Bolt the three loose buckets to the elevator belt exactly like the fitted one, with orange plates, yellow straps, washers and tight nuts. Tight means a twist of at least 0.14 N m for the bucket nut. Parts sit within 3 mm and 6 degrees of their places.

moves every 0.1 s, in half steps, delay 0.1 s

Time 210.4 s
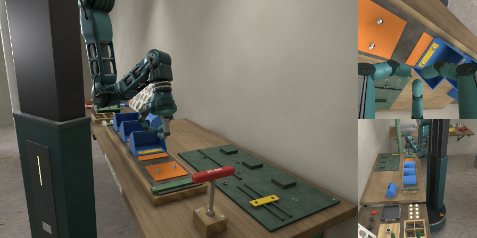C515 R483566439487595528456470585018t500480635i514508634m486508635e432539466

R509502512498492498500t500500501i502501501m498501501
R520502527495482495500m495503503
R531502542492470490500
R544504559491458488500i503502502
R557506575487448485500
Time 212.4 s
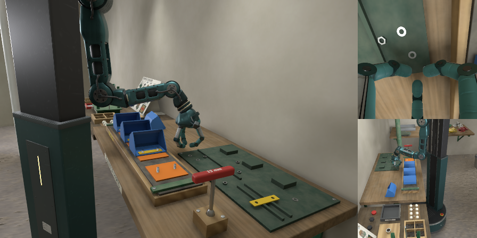C515 R511591471500600500403500523022t500481637i517510637m483510637e428539471

R519510482
R510508490
hold
hold
hold
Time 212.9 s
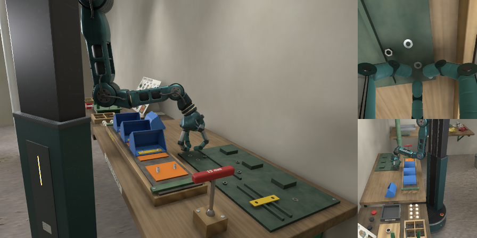C515 R514592468500600500403500523022t500481637i517510637m483510637e431539471

R498510500
R500520500
R500528500
R500530500
R498524500
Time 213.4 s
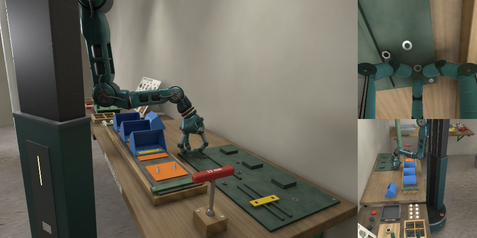C515 R514597468500600500403500523022t500481637i517510637m483510637e431539471

R498514500
R500506500500502500500
hold
R500502500
Rt500504500i498499500m502499500
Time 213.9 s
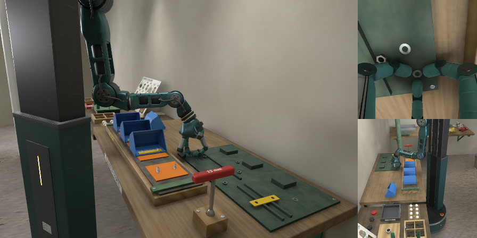C515 R514600468500600500403500524022t500481636i517510636m483510636e431539471

Rt500506500i496498500m504497500
hold
Rt500504500i496498500m504498500
Rt500504500i496498500m504498500
Rt500504500i496498500m504498500
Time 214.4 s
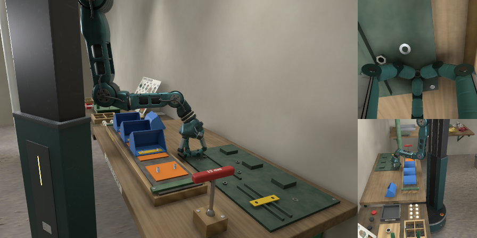C515 R514600468500600500403500524011t500487636i512507636m488507636e431539471

Rt500499500i499500500m501500500
Rt500501498i497498497m503498497
hold
Ri498499498m502499498
hold
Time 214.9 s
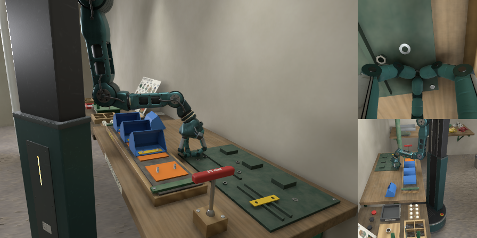C515 R514600468500600500403500524010t500487636i512507636m488507636e431539471

hold
R500492500
R502482502
R509472512500498500500
R520466527500494500500
R534474549500492500500
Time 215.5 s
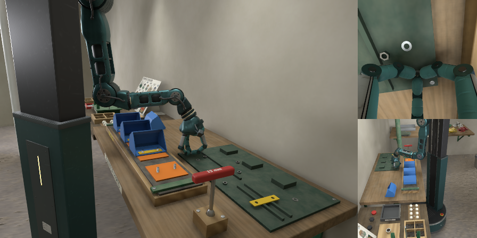C515 R515595470500600500403500522010t500487636i512507636m488507636e433539471

R543488561500490500500
R539508552500492500500
R525522534500496500500
R511522515500498500500
R501516504t500501499
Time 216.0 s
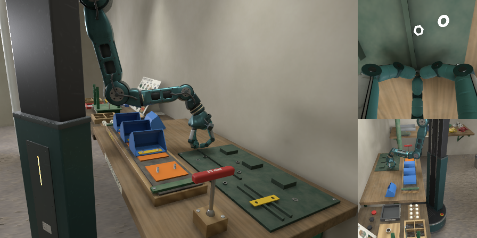C515 R524595481500600499401500516010t500487636i512507636m488507636e441538473

Rt500501500i499500500m501500500
Rt500499500i501500500m499500500
Rt500498500i501501500m499501500
Rt500497500i502501500m498501500
Rt500497500i502501500m497501500
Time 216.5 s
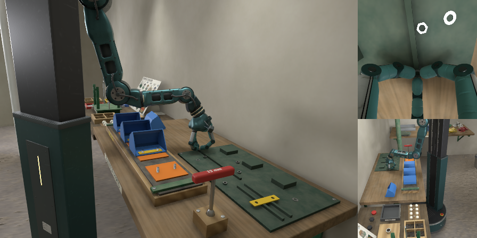C515 R524597482500600500401500516011t500486636i512507636m488507636e442538474

Ri502501500
Rt500498500
R500502500t500499500
hold
R500504500
Rt500503500i498499500m502499500
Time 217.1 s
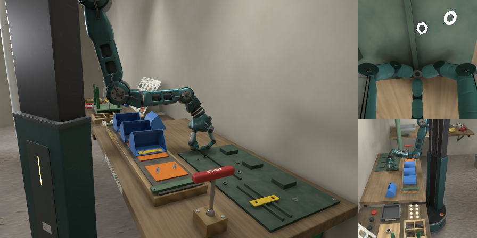C515 R524598482500600500401500516017t500483636i515508636m485509636e442538473

Rt500505500i496498500m504498500
Rt500505500
Rt500504500i496498500m504498500
R500500500t500500499i499500500m501500500
Rt500502498i498499498m502499498
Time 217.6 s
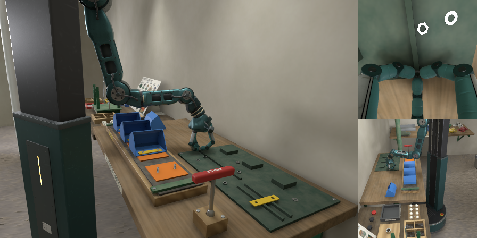C515 R524598482500600500401500516010t500487637i512507637m488507637e442538474

hold
Ri497499498m502499498
Ri498499499
hold
hold
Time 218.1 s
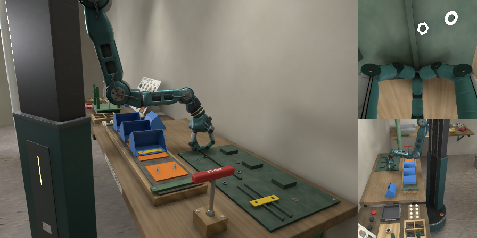C515 R524598482500600500401500516009t500487636i511506636m489507636e442537474

R500492500
R498482500
R498464500504504501500
R498448500512512501500
R494434499528530504500
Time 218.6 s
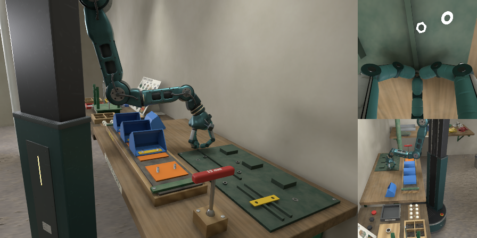C515 R524594482500600501401500517009t500487636i511506636m489507636e441538473

R488430499541546507500
R490436500553560510500
R490446498559568511500
R493454494558572513500
R495462493558572513500
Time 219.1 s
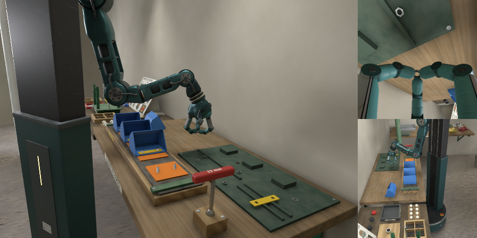C515 R522576483504591540419479555009t500487636i511506636m489507636e442538470

R498466491558574513500
R501470488558574515500
R502472482558574517500
R503476478555574519500
R504478474555574519500
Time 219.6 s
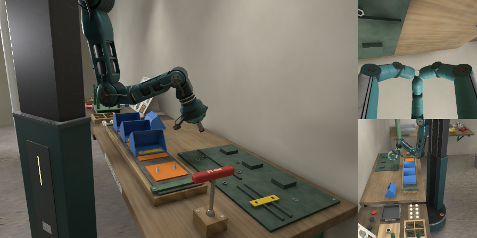C515 R522566480534561571472434570009t500487636i511506636m489507636e436539467

R502482472555574519500
R501484467557574521500
R498488463556572523500
R497494460556572525500
R493498459555570527500
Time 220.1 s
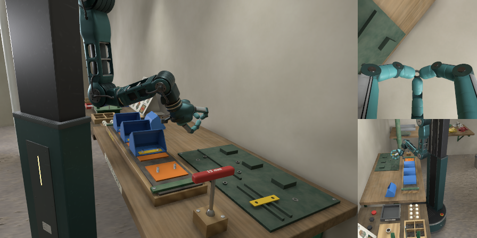C515 R523561472573536558524407527009t500487636i511506636m489507636e427539469

R489500459555570527500
R487504458557570529500
R483510459559568530500
R478514460560566532500
R474516463560564534500
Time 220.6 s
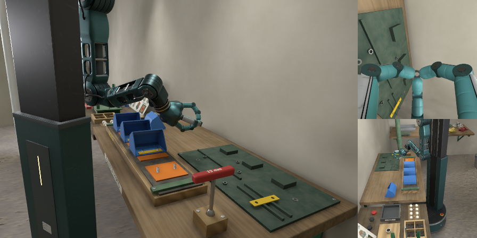C515 R520561459591536521542422454009t500487636i511506636m489507636e420539473

R471518467562562535500
R467520472563560537500
R464522477565558537500
R461524483565556539500
R458524488567552540500
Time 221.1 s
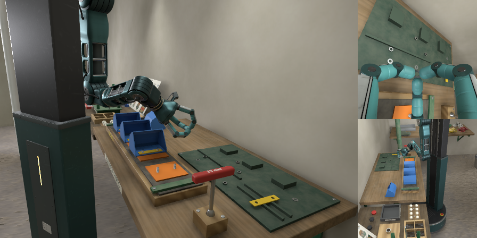C515 R512567451580561499517477404009t500487636i511506636m489507636e418539475

R458522495571548541500
R457520498573546541500i499498499m501498499
R454520506573542541500
R452520512571536539500
R457520517564528535500
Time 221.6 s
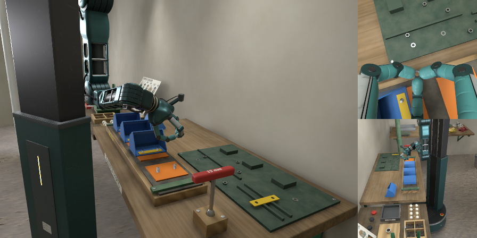C515 R499574450554582518470539413009t500487636i511506636m489507636e420539475

R463520520551522528500
R473520519533514518500
R482518514516506510500
R492510508
hold
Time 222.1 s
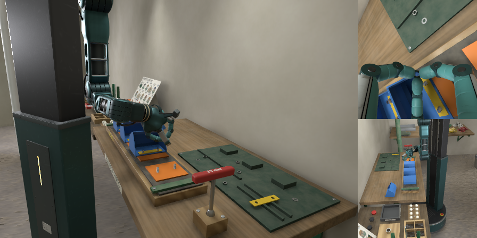C515 R490579455542580544446560442009t500487636i511506636m489507636e421539475

R500500500500500500500i499498499m501498499
Ri499498499m501498499
Ri499498499m501498499
R494504499500498500500i499498499m501498499
R485510501500496500500i499498499m501498499
R479516501500494500500i499498499m501498499
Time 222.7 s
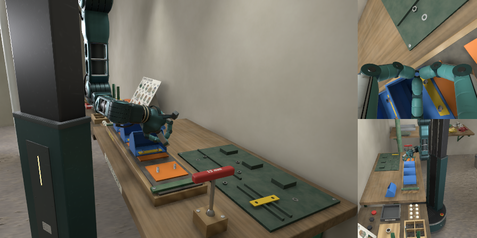C515 R489580456541580544446560442009t500487636i511506636m489507636e421539476

R475518502500492500500i499498499m501498499
R475520502500492500500i499498499m501498499
R479522503500494500500i499498499m501498499
R485520503i499498499m501498499
R491516502i499498499m501498499
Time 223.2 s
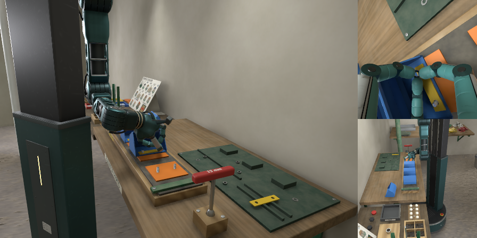C515 R482585457539579547450561439009t500487636i511506636m489507636e421539476

R498510502i499498499m501498499
Ri499498499m501498499
R500500500498498500500i499498499m501498499
Ri499498499m501498499
Ri499498499m501498499
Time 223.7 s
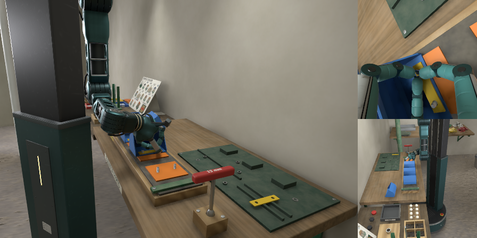C515 R482587457538580547450560438009t500487636i511506636m489507636e421539476

Ri499498499m501498499
R500502500i499498499m501498499
R500504500i499498499m501498499
R500506500i499498499m501498499
Ri499498499m501498499
R502502500i499498499m501498499
Ri499498499m501498499
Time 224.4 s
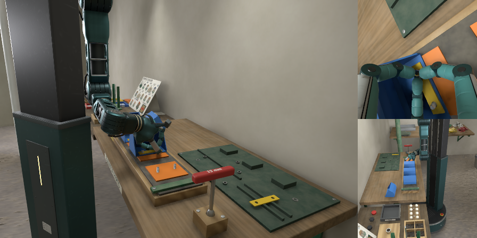C515 R482588457538580547450560438009t500487636i511506636m489507636e421539476

R502500502i499498499m501498499
R501500504i499498499m501498499
R501500504i499498499m501498499
Ri499498500m501498500
R502500502t500501500i500499500m500499500
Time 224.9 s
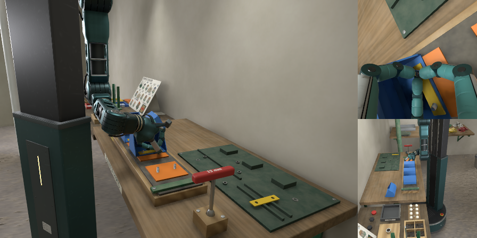C515 R482588457538580547450560438009t500487636i511506636m489507636e421539476

Rt500499500i501500500m499500500
Rt500498500i501501500m499501500
Rt500497500i502501500m498501500
Ri502501500m498501500
Rt500498500
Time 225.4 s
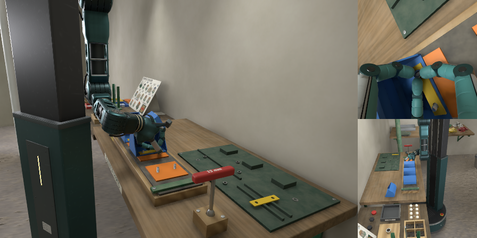C515 R483588457538580547450560438012t500485636i512507636m488507636e421539476

hold
Rt500498500
hold
Rt500498501
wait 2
R505494497
R508488492
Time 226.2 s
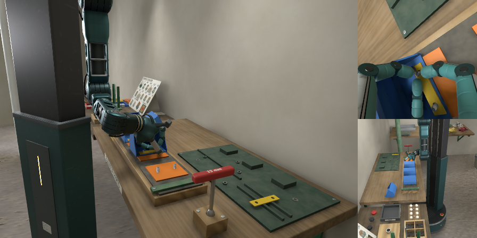C515 R482588457538580547450561438015t500484636i514508636m486508636e421539476

R507486487
R503486486
Rt500501500i501500500m499500500
hold
R500500500
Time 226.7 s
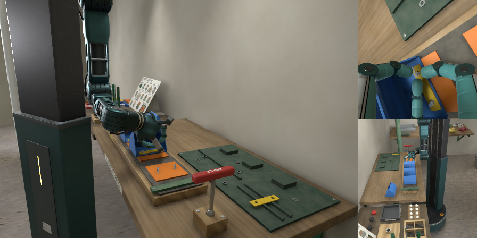C515 R484585455538580547450560438016t500483637i514508636m486508636e422539474

hold
R500498498t500497500i503502500m497502501
R503492495t500492500i508504500m492504501
R508486492500502502500t500487500i512507500m488507500
R521480490492504508500t500485504i515508506m486508506
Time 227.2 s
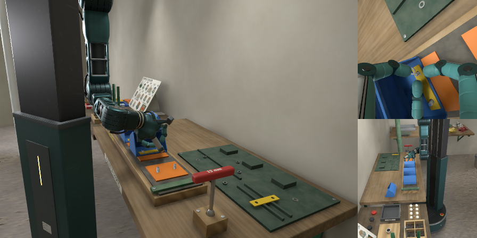C515 R484583454538580547450560438027t500478637i519511636m481511637e422539474

R533478489483508512500t500485510i513507511m487508511
R543480493476512517500t500482515i516509515m487507513
R546482498471514518500t500482511i516509510m485509509
R547484500471514518500t500482505i516509505m483510505
R543486500473514519500t500482501i515509501m483510502
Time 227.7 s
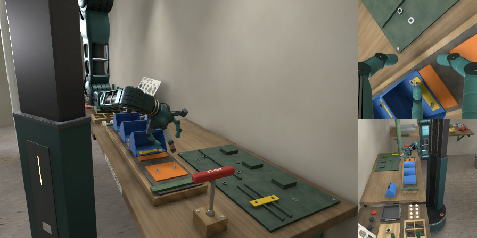C515 R494579452529592526436539433080t500451652i543525652m459524651e422539473

R533488499478510514500t500482500i516509500m483510501
R522492501486506507500t500485500i514508500m486508500
R510498500493504503500
R502500500
R497504505
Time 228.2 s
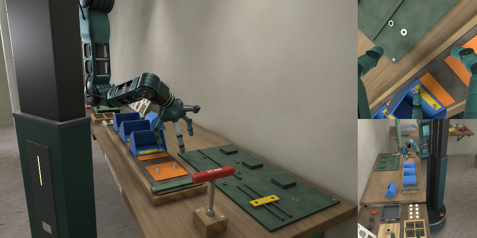C515 R500577451521597511429523434128t500428653i562536653m438536652e423539471

R498506510
R497510512
R497512514
R497510514
R500508510
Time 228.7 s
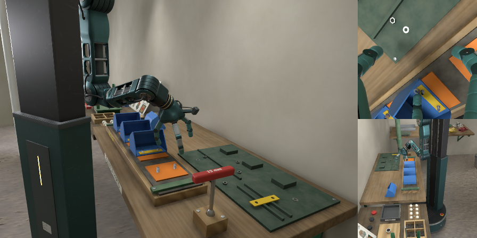C515 R500579454521597511429523434129t500427653i563536653m437536652e421539472

R501504506
hold
hold
R498508500
R498514500
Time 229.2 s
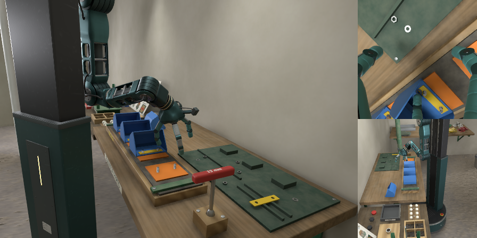C515 R500580455522597511429523434129t500427653i563536653m437536652e420539473

R498514500
R500510500
R500508500
R500508500
hold
